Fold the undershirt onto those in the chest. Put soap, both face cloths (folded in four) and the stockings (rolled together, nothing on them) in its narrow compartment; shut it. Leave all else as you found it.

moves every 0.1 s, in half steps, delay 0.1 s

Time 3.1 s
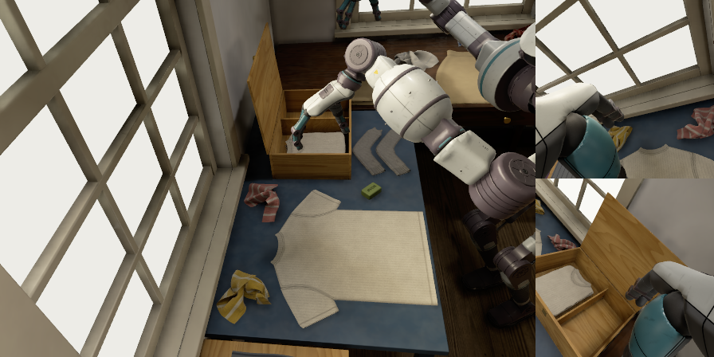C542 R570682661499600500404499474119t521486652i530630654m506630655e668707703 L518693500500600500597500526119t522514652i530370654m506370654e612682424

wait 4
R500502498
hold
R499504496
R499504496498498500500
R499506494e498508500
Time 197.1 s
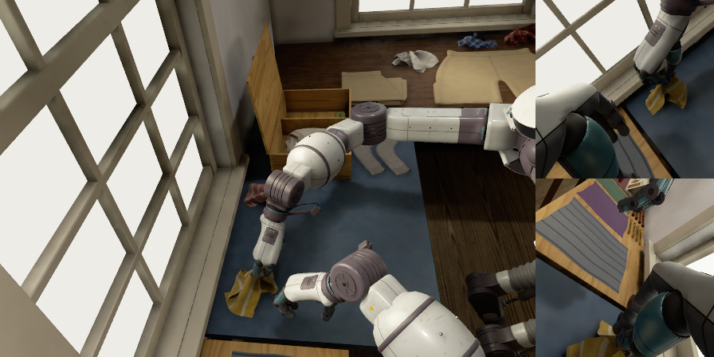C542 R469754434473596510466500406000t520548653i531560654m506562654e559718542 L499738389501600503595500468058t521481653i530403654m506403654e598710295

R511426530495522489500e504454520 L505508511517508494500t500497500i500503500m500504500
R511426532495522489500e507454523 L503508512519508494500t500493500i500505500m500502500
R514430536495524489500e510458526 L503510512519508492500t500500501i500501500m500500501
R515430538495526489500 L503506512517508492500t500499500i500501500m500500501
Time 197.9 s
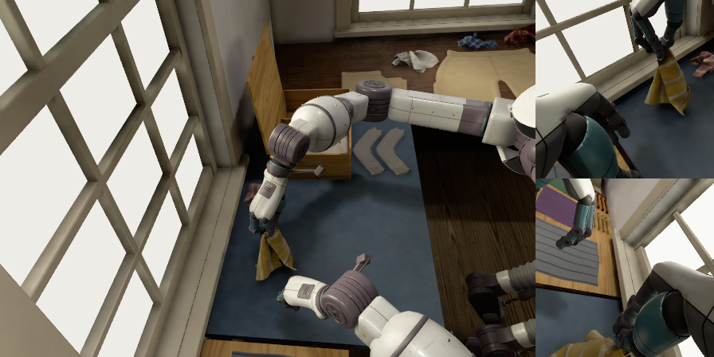C542 R476726448490599508437500423000t520548653i531560654m506562654e562703552 L501740395511596525591500458050t521477653i530407654m506407654e601712293

R524436542496528493500 L503508512517508492500
R526438543497528495500 L503506512517508492500
R528442545495528495500 L503508514516508490500
R530444544495528495500 L501508512516508490500
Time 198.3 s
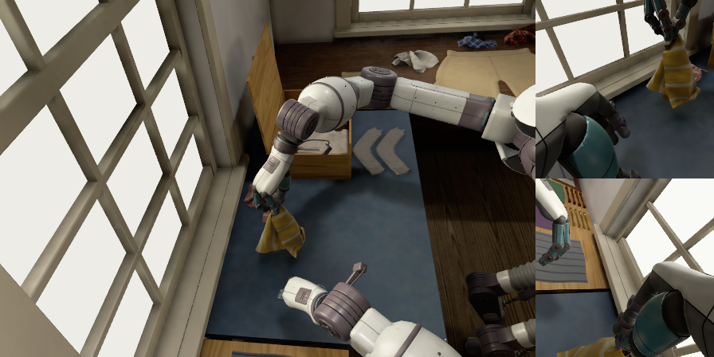C542 R482713456495600506423500436000t520548653i531560654m506562654e566696558 L502742398519591536588500453050t521477653i530407654m506407655e601714293

R531446546495528495500 L501510514516508490500
R532448544495528495500 L503510512517508492500
R529456541495526497500e525470531 L503508512515506493500e500508500
R525462531497522497500 L502506510511504493500e495506503
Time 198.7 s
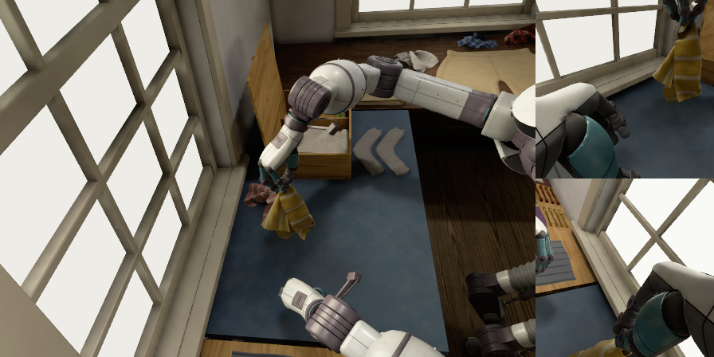C542 R488703465499600501412499452000t520548653i531560654m506562654e571690566 L503743401527586544585500448050t521477653i530407654m506407655e600716294

R520474524500516498500 L502504508509504494500
R514480517500510498500 L501504504507504496500
R507492511500506498500 L498502502503502497500
hold
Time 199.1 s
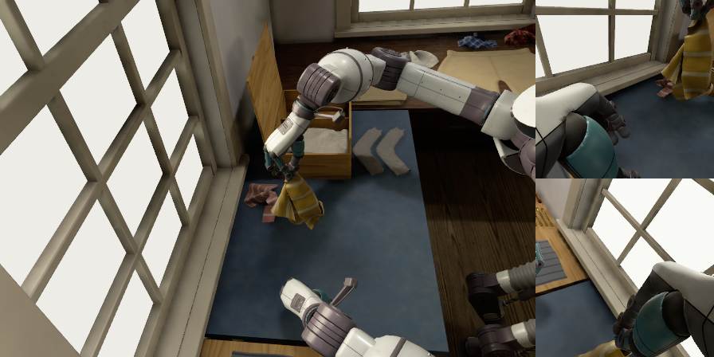C542 R492698470500600500408500462000t520548653i531560654m506562654e575686570 L503744402531582548584500446050t521477653i530407654m506407655e599718294

hold
R500500498
hold
hold
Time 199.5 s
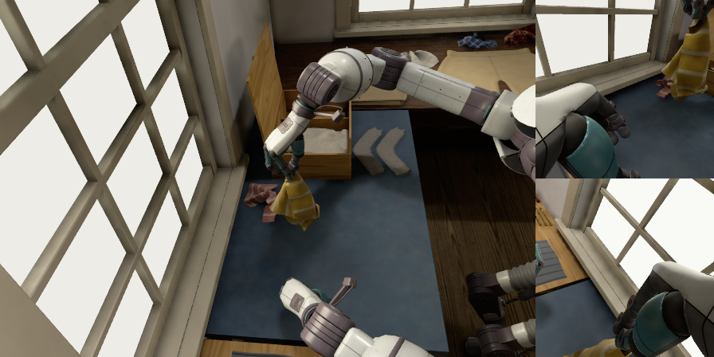C542 R492697470500600500407500462000t520548653i531560654m506562654e575686570 L503744402531582548584500446050t521477653i530407654m506407655e599718295

hold
hold
hold
hold
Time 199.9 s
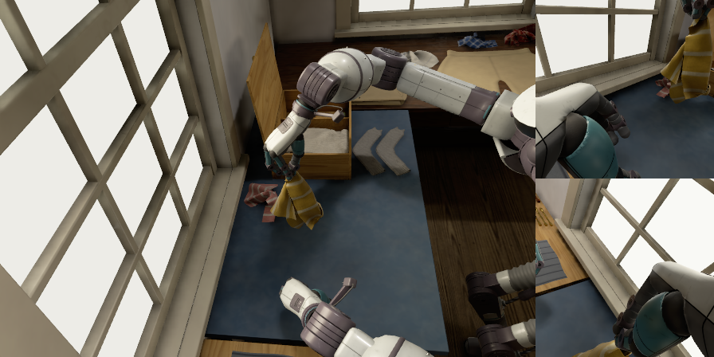C542 R492697470500600500407500462000t520548653i531560654m506562654e575686570 L503744402531582548584500446050t521477653i530407654m506407655e599718295

hold
hold
hold
hold
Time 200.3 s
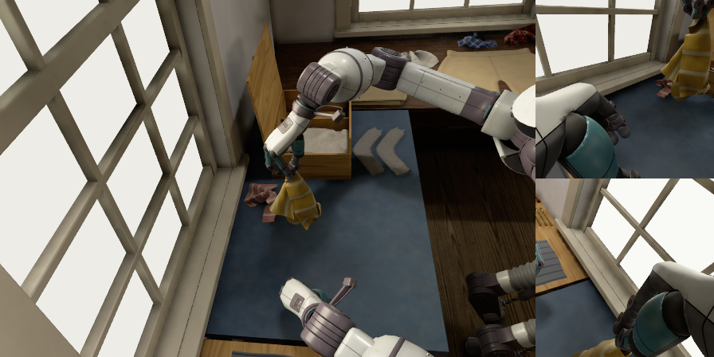C542 R492697470500600500407500462000t520548653i531560654m506562654e575686570 L503744402531582548584500446050t521477653i530407654m506407655e599718295

hold
hold
hold
hold
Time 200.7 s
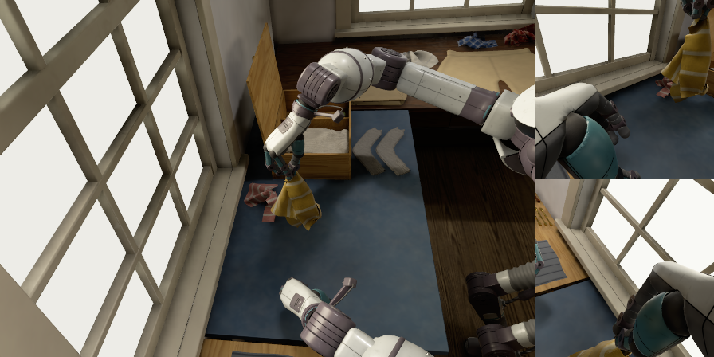C542 R492697470500600500407500462000t520548653i531560654m506562654e575686570 L503744402531582548584500446050t521477653i530407654m506407655e599718295

hold
hold
hold
hold
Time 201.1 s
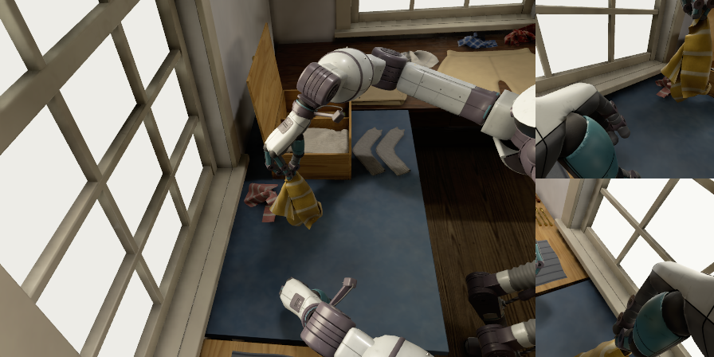C542 R492697470500600500407500462000t520548653i531560654m506562654e575686570 L503744402531582548584500446050t521477653i530407654m506407655e599718295

hold
hold
hold
hold
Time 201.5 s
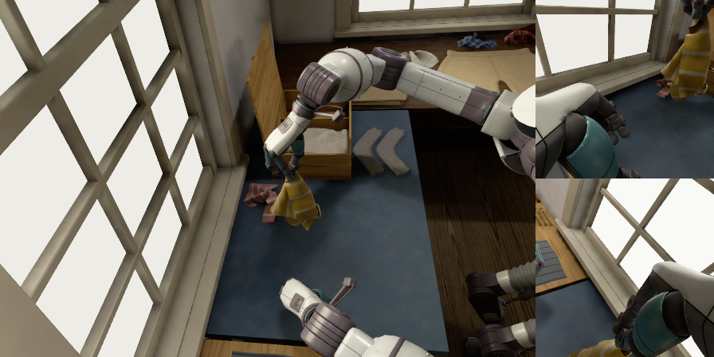C542 R492697470500600500407500462000t520548653i531560654m506562654e575686570 L503744402531582548584500446050t521477653i530407654m506407655e599718295

hold
hold
hold
hold
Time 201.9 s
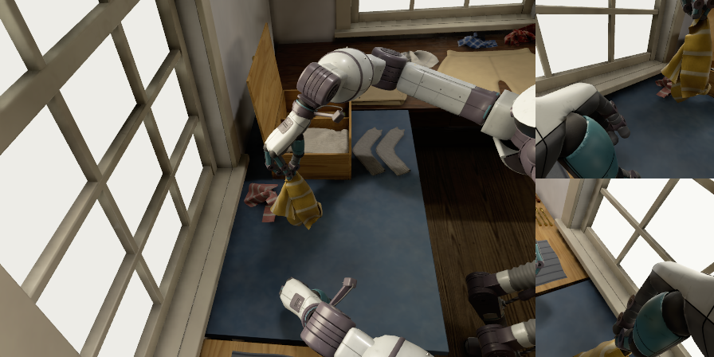C542 R492697470500600500407500462000t520548653i531560654m506562654e575686570 L503744402531582548584500446050t521477653i530407654m506407655e599718295

L498500511503500495500
L495500522506498489500
L490502537508498482500
L486504548511496477500
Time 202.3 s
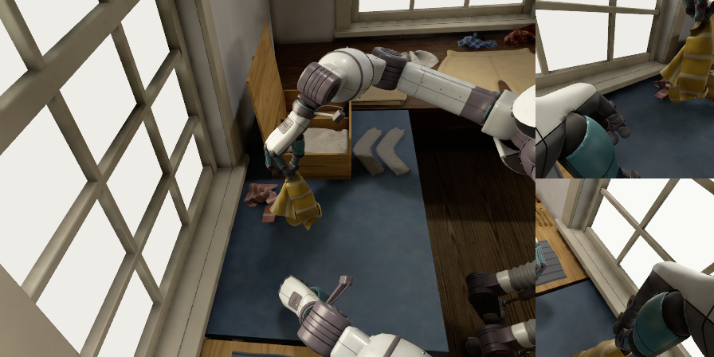C542 R493697470500600500407500462000t520548653i531560654m506562654e575686570 L503744406536578551584496447050t521477653i530407654m506407655e596719297

L485504561512494473500
L484504565514494470500
L484502567516492470500e452512535
L484504567516492470500e456512534
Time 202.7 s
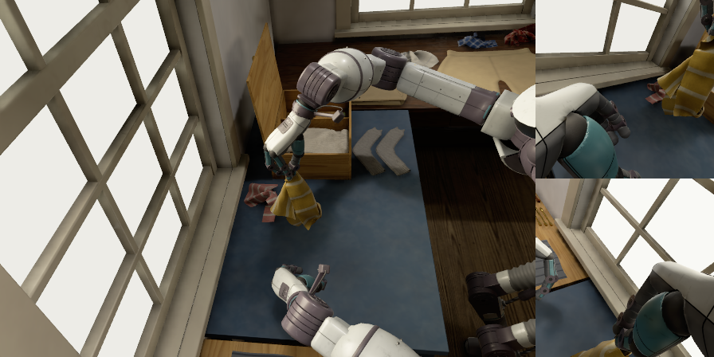C542 R492697470500600500407500462000t520548653i531560654m506562654e575686570 L500744417547566558584485448050t521477653i530407654m506407655e588722302

L484502567516490470500e460514533
L485504569516488470500e461520535
L484504567516486470500e466518532
L486504567516486470500e468518532
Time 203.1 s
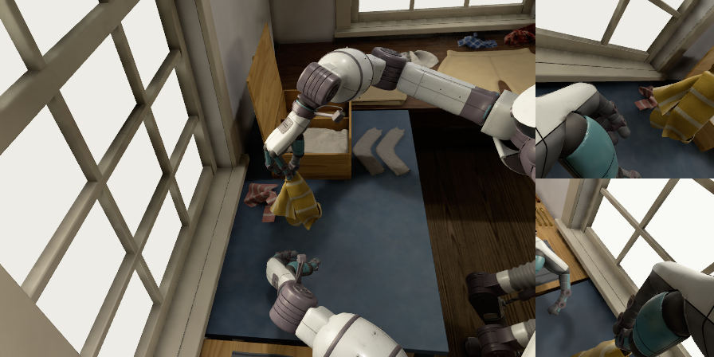C542 R492697470500600500407500462000t520548653i531560654m506562654e575686570 L498744432555548568583472452050t521477653i530407654m506407655e580725309

L486504567516486470500e470518531
L490504566516486470500e475520528
L491504559515486474500e480516523
L492502549512488479500
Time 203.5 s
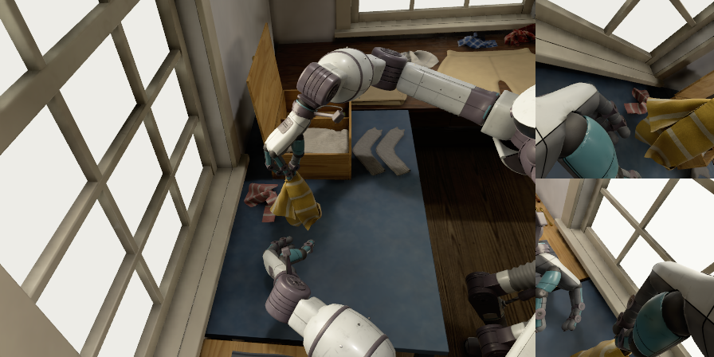C542 R492697470500600500407500462000t520548653i531560654m506562654e575686570 L495743445557529577580459456050t521477653i530407654m506407655e574728316

L494502536509490484500
L495500526506492489500
L497502513
hold
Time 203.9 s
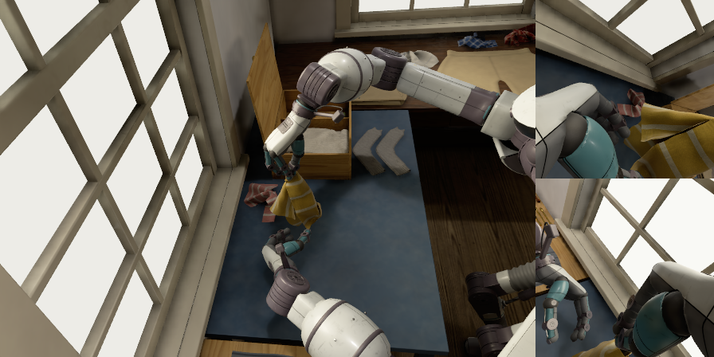C542 R492697470500600500407500462000t520548653i531560654m506562654e575686570 L494743453555518582578453459050t521477653i530407654m506407655e571731319

hold
hold
L503500505
L507502511
L512502516
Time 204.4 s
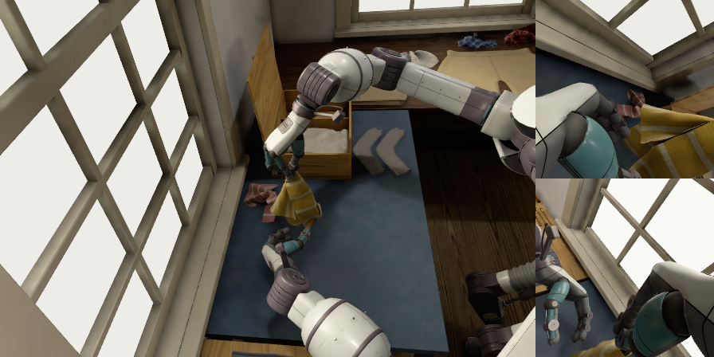C542 R492697470500600500407500462000t520548653i531560654m506562654e575686570 L494743453554519582578453459050t521477653i530407654m506407655e571731319

L515502519
L516502525
L516504527
L519506529
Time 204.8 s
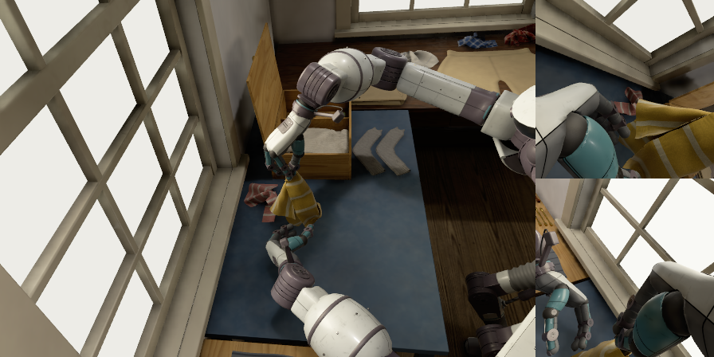C542 R492697470500600500407500462000t520548653i531560654m506562654e575686570 L498744458554519582578453459050t521477653i530407654m506407655e570731320

L519504529
L516502525
L513502522
L510502516
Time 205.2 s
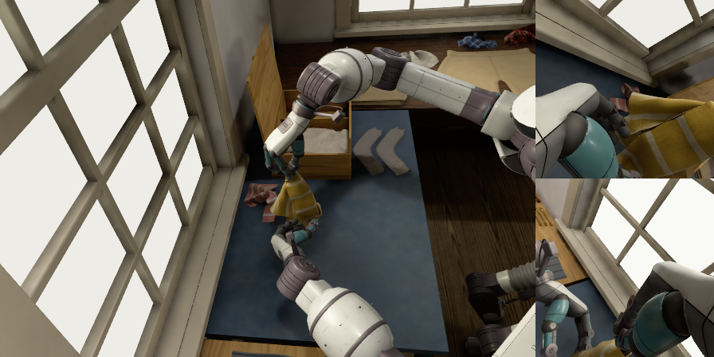C542 R492697470500600500407500462000t520548653i531560654m506562654e575686570 L501745463554519582578453459050t521477653i530407654m506407655e569732321

L507502511e498494500
hold
L502500502
hold
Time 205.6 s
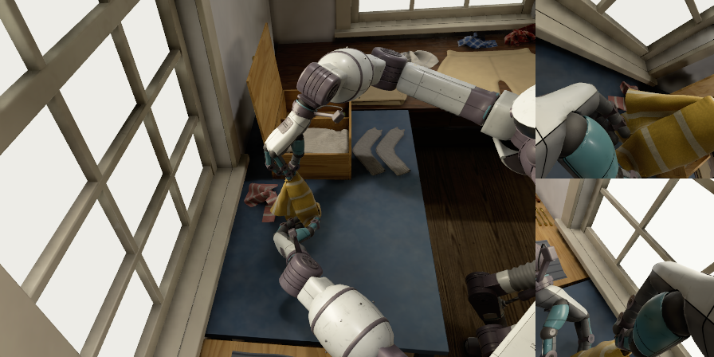C542 R492697470500600500407500462000t520548653i531560654m506562654e575686570 L502745465554519582578453459050t521477653i530407654m506407655e569731321

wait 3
Lt500496500i500502500m500504500
Lt500495500i500504500m500505500
Lt500495500m500505500
Lt500496500i500504500m500505500
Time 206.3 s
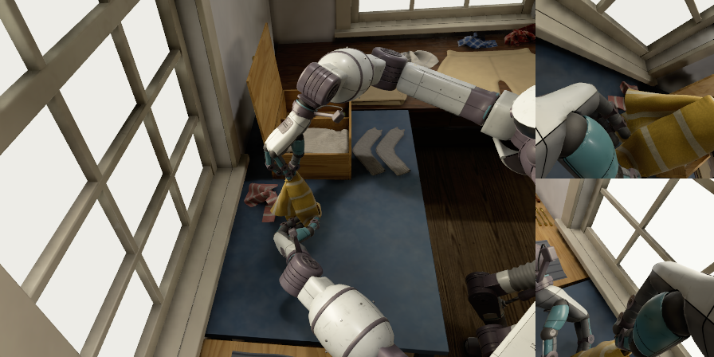C542 R492697470500600500407500462000t520548653i531560654m506562654e575686570 L502745465554519582578453459044t521474653i530410654m506411655e569731321

Lt500496500i500504500m500505500
Lt500496500m500505500
Lt500496500i500504500m500505500
Lt500496500i500504500m500505500
